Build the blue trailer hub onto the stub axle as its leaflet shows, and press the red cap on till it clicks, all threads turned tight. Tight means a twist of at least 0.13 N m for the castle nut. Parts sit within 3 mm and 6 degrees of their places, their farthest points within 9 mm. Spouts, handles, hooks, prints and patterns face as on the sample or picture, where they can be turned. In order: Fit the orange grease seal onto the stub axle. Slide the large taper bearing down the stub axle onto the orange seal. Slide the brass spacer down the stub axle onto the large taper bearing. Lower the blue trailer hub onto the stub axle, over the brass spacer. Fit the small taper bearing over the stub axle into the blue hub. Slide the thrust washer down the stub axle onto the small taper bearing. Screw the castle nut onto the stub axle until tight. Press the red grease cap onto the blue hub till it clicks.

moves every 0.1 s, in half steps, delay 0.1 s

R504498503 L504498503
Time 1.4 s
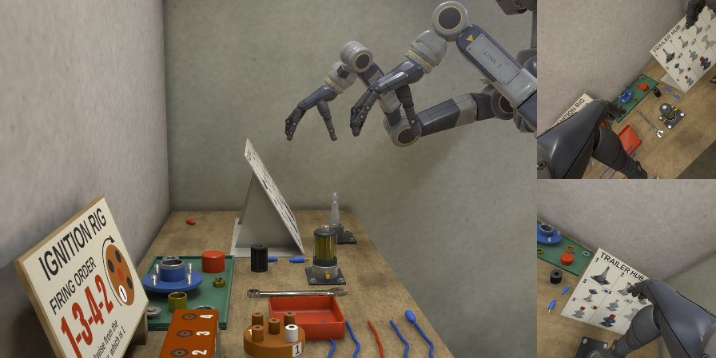C510 R527540642500600500402500518096t515488623i521606624m504606625r487607622l472604602e597537681 L558527547500600500598500483096t515512623i521394624m504394625r487393622l472396602e632526510

R504492503 L504492503
R502480502e500480498 L502478502e498482502
R502464500e500462498 L502462500e498464500
R504450501e500452498 L504452501e498454500
R506448503e498452498 L506450503e496454501
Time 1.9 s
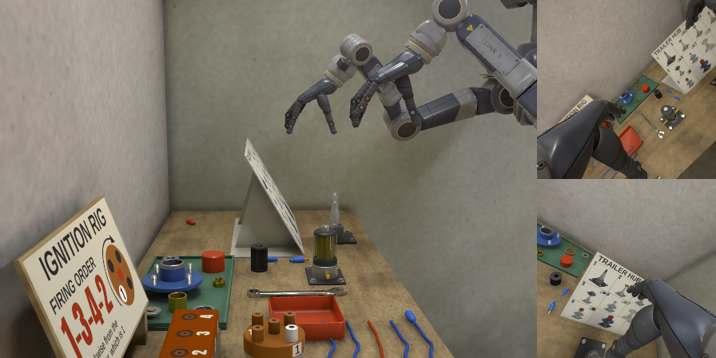C510 R527533642500600500402500518096t515488623i521606624m504606625r487607622l472604602e597530681 L558520547500600500598500483096t515512623i521394624m504394625r487393622l472396602e632520510

R504452503e498456498 L504452503e496456501
R502466502e500464500 L502464502e498466502
R502484502e502478502 L502482502e502480500
hold
hold
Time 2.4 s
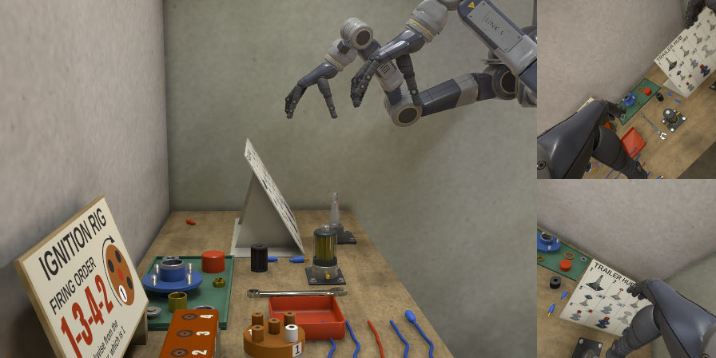C510 R527526642500600500402500518096t515488623i521606624m504606625r487607622l472604602e597523681 L558513547500600500598500483096t515512623i521394624m504394625r487393622l472396602e632512510

hold
hold
hold
B501502501
B504508503
B507515506
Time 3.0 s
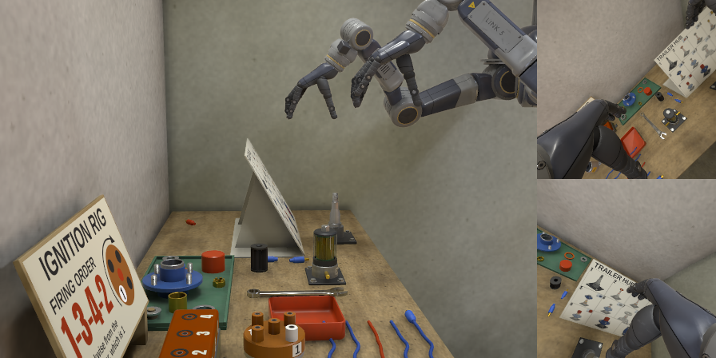C510 R527525641500600500401500517096t515488623i521606624m504606625r487607622l472604602e596523680 L558512546500600500599500483096t515512623i521394624m504394625r487393622l472396602e632512508

B510521509
B513527512
B515533515
B517539517
B520543519
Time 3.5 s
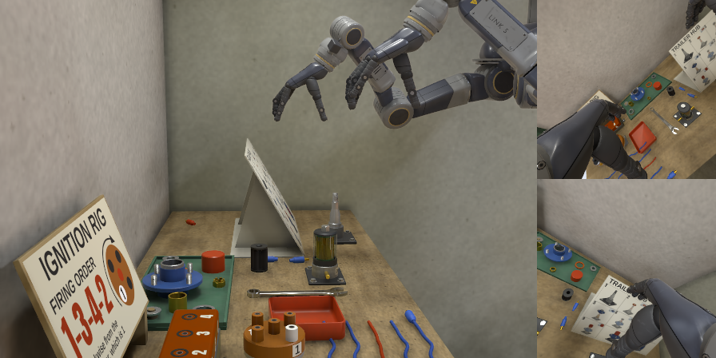C510 R516526619500600500401500512096t515488623i521606624m504606625r487607622l472604602e584523661 L552513526500600500599500488096t515512623i521394624m504394625r487393622l472396602e628512492

B522547521
B523551523
R502498501 B525555524
B526558525
B527560526
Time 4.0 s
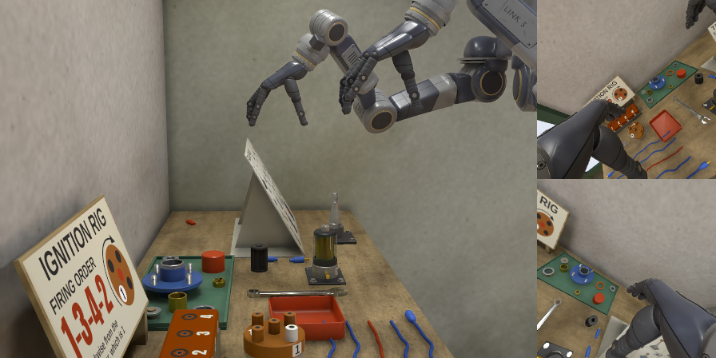C510 R502525583500600500400500505096t515488623i521606624m504606625r487607622l472604602e568523634 L545513493500600500600500496096t515512623i521394624m504394625r487393622l472396602e624512468

B527561526
B528561526
B527561527
B527560527
B526559525
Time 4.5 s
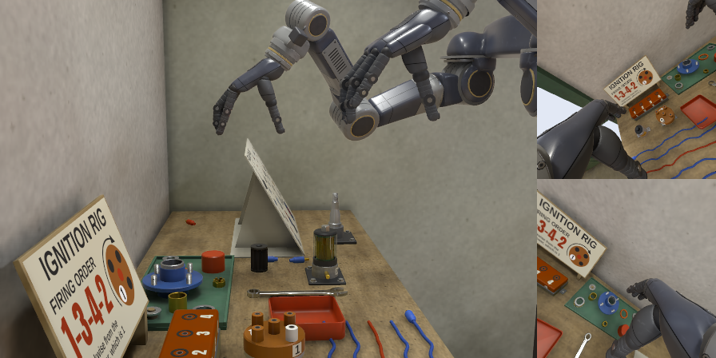C510 R487526529500600500400500493096t515488623i521606624m504606625r487607622l472604602e546523584 L539513444500600500600500507096t515512623i521394624m504394625r487393622l472396602e621512425

B526556524
B524553523
B522549522
B520546520
B519541518
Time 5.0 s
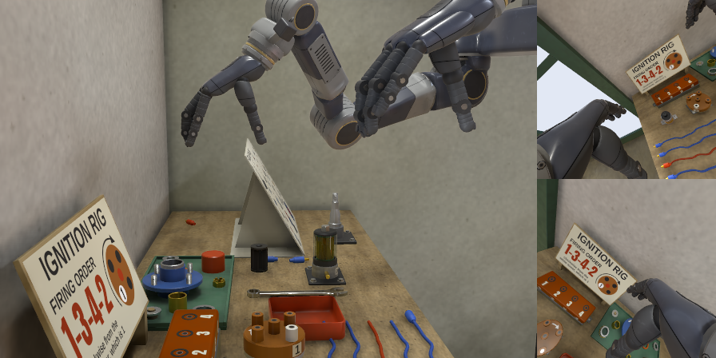C510 R480526490500600500401500486096t515488623i521606624m504606625r487607622l472604602e535523553 L539513409500600501599500515096t515512623i521394624m504394625r487393622l472396602e621512400

B517535516
B514529513
B511524510
B508518507
B505511505
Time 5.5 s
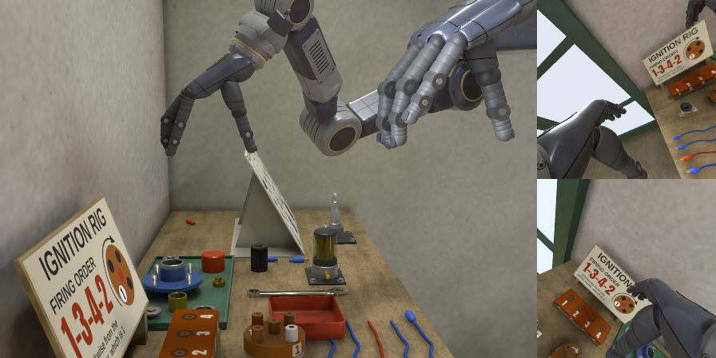C510 R477526463500600500402500480096t515488623i521606624m504606625r487607622l472604602e528523526 L540513386500600501598500520096t515512623i521394624m504394625r487393622l472396602e623512378

hold
hold
hold
hold
hold
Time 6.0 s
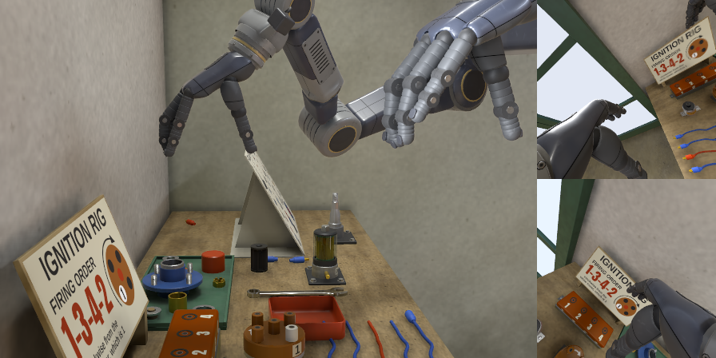C510 R477525463500600500402500480096t515488623i521606624m504606625r487607622l472604602e527523524 L540512386500600500598500520096t515512623i521394624m504394625r487393622l472396602e623512377

hold
hold
hold
hold
hold
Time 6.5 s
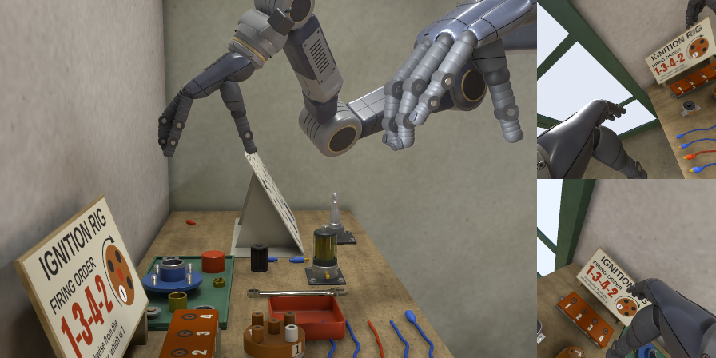C510 R477525462500600500402500480096t515488623i521606624m504606625r487607622l472604602e527523524 L540513385500600500598500520096t515512623i521394624m504394625r487393622l472396602e623512377

E499500
E487501
E463502
E432504
E400505
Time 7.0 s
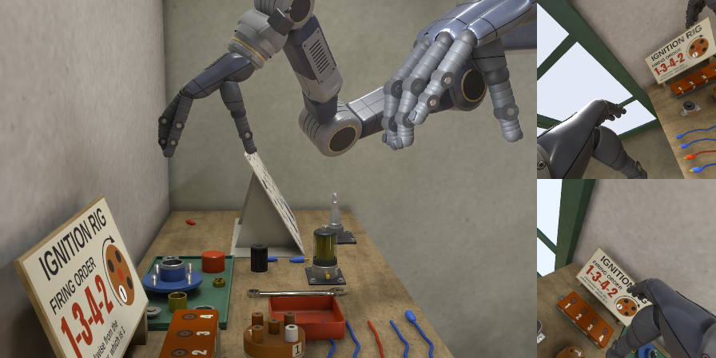C510 R477525462500600500402500480096t515488623i521606624m504606625r487607622l472604602e527523524 L540513385500600500598500520096t515512623i521394624m504394625r487393622l472396602e623512377

E374506
E356507
E348508
E351508
E363507
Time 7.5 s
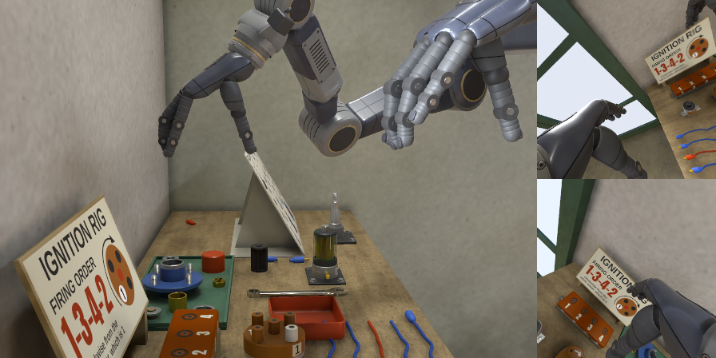C510 R477525462500600500402500480096t515488623i521606624m504606625r487607622l472604602e527523524 L540513385500600500598500520096t515512623i521394624m504394625r487393622l472396602e623512377

E386506
E416505
E450503
hold
hold
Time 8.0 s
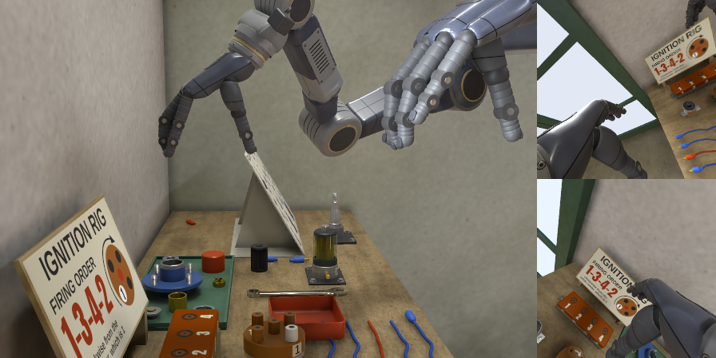C510 R477525462500600500402500480096t515488623i521606624m504606625r487607622l472604602e527523524 L540513385500600500598500520096t515512623i521394624m504394625r487393622l472396602e623512377

hold
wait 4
Rr500499500
Ri501500500m501500500r500480501l501492504
Ri502500500m502500500r501448487l503463506
Ri502500500r502438457l507439486
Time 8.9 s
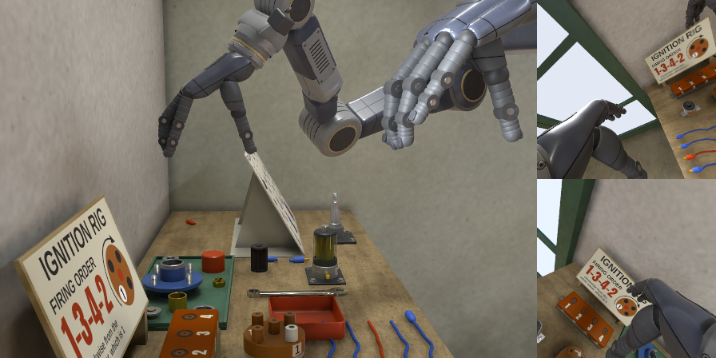C510 R477525462500600500402500480096t515488623i522605624m505606625r488580621l473590608e527523524 L540513385500600500598500520096t515512623i521394624m504394625r487393622l472396602e623512377

Rr502460448l506448460
Rr502488462l504475456
Rr501499488l500497472
Rr500500498l500500492
R501500504t500504501i500493501m500496500r500500497l500501496
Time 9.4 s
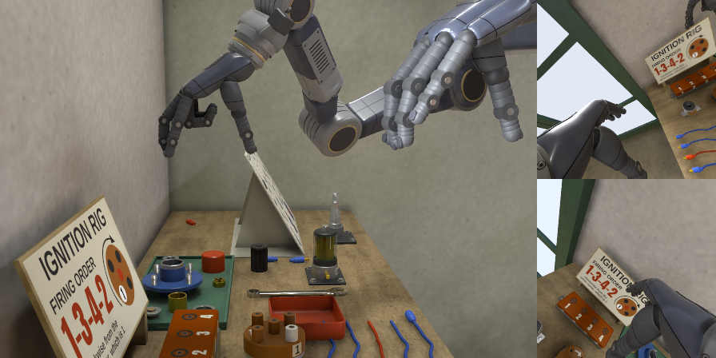C510 R477525462500600500402500480096t515488623i523606624m506606625r490540569l478539562e527523524 L540513385500600500598500520096t515512623i521394624m504394625r487393622l472396602e623512377

R497508517500504500500t500512501i500485501m500488500
R494516534500508500500i501486501m500488500
R490530555500510500500t500512500i501496500m500488500
R484540572500512500500t500505500i500497500m500495500
R479550585500514500500t500502500i500501500m501500500
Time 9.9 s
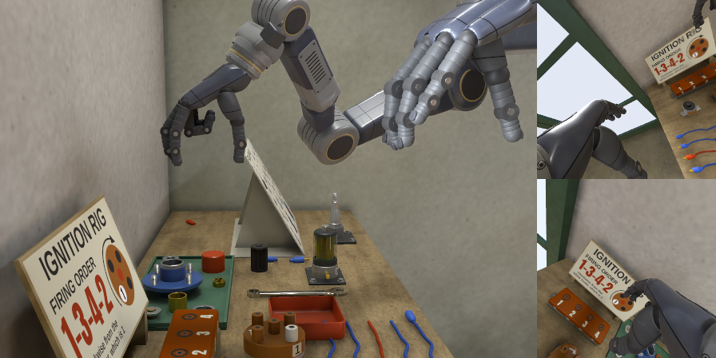C510 R475531470500600500401500486074t515502624i524591626m506591625r490540566l478539560e527527528 L540513385500600500598500520096t515512623i521394624m504394625r487393622l472396602e623512377

R477554590500514500500t500508501i500496500m500497500r500500499l501500499
R476554593500512500500t500502500i500498500m500497500r499500500l501500500
R476554593500512500500t500507500r500500499l500500499
R476554593500514500500t500498500r500500501l500500501e515544561
R478556595500514500500
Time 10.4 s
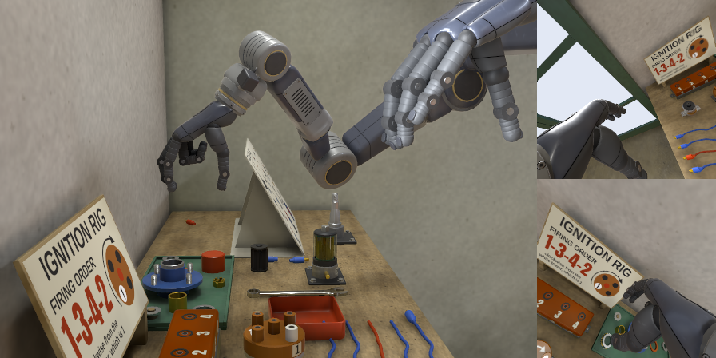C510 R467547497500600500400500500065t515508625i524588626m506588625r490540566l479539559e530544547 L540513385500600500598500520096t515512623i521394624m504394625r487393622l472396602e623512377

R476556593500514500500
R476554593500514500500
R476554593500514500500r500500499
R476554593500512500500
R476554593501512501500
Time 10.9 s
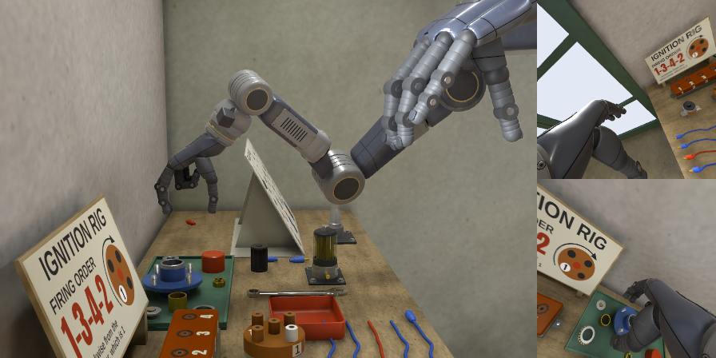C510 R460562522501600500401501513068t515506625i524588626m506588625r490540566l479539560e537555560 L540513385500600500598500520096t515512623i521394624m504394625r487393622l472396602e623512377

R476554593501514501500
R476556593500514500500e525518537
R476556593500514500500
R476556593500514500500
R476554593500514500500
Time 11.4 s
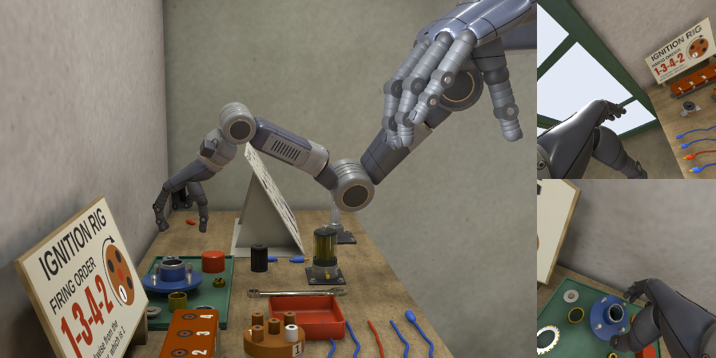C510 R453578547501600500403501525068t515505625i524588626m506588625r490540566l479539560e544560569 L540513385500600500598500520096t515512623i521394624m504394625r487393622l472396602e623512377

R476554593501514501500
R478556592500514503500
R478560589499514501500
R479562585500514500500
R482560571501512501500
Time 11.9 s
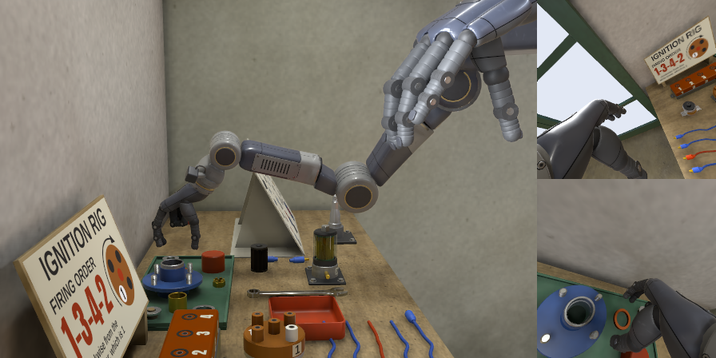C510 R447593569501600499407501537068t515505625i524588626m506588625r490540566l479539560e547561573 L540513385500600500598500520096t515512623i521394624m504394625r487393622l472396602e623512377

R487556552501512501500
R495542530501512501500
R500528511501510501500
R501514501
hold
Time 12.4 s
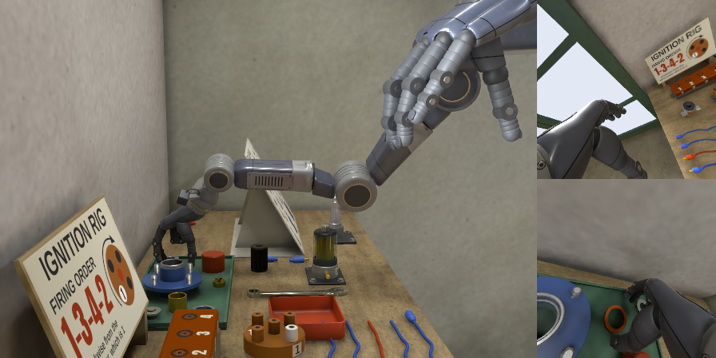C510 R445605579500600500411500546068t515505625i524588626m506588625r490540566l479539560e547561573 L540513385500600500598500520096t515512623i521394624m504394625r487393622l472396602e623512377

hold
hold
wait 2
R503496503
hold
hold
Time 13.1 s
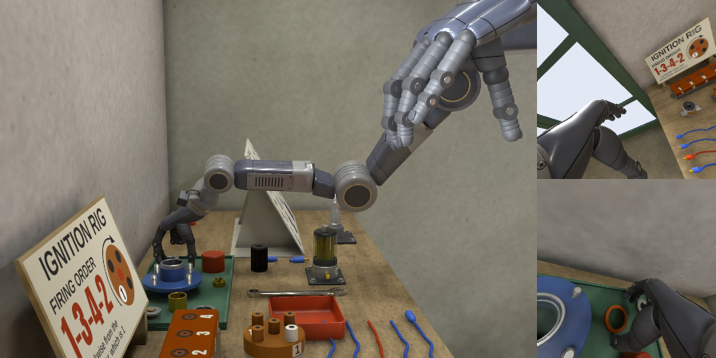C510 R445605579500600500411500546068t515505625i524588626m506588625r490540566l479539560e547561573 L540513385500600500598500520096t515512623i521394624m504394625r487393622l472396602e623512377

hold
R504510499t500501500m500499500l500500499
R504522499t500513499i499494500m500493499r500501498l500500498
R504526499t500502500i500499500m500498500r500501500l500500499
R501522499499500501500t501514499i500492500m500492499r500500499l500500499
R503516500t500495500i500501500m500502501r500500501l500500501
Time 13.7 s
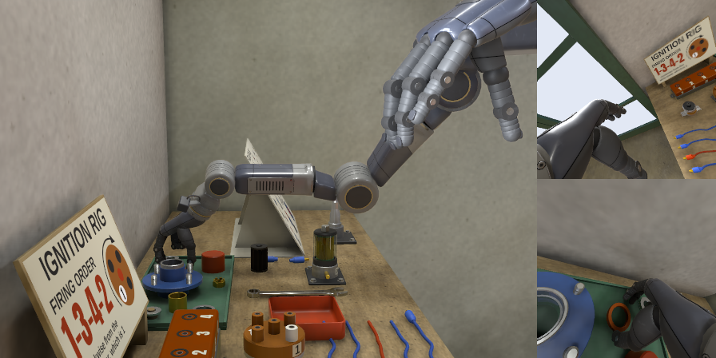C510 R445608579500600500411500546057t515513625i523585626m506584625r490541565l478539559e547562573 L540513385500600500598500520096t515512623i521394624m504394625r487393622l472396602e623512377

R501508501
Rt500492500r500500501
Rt500492500m500503500
Rt500494500
Rt500495500
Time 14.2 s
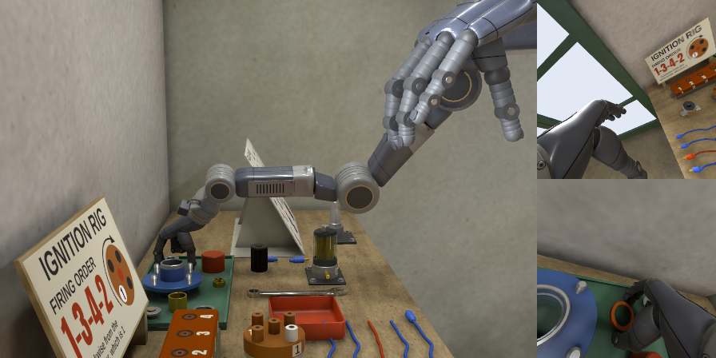C510 R445610578499600500411499546062t515509624i523586626m506585625r490540566l478539560e547562572 L540513385500600500598500520096t515512623i521394624m504394625r487393622l472396602e623512377

Rt500502500i500497500m500496500
R504504501t500511500i500489500m500489500
R501502501
Rt500510500i500496500m500495500
Rt500499500i500499500
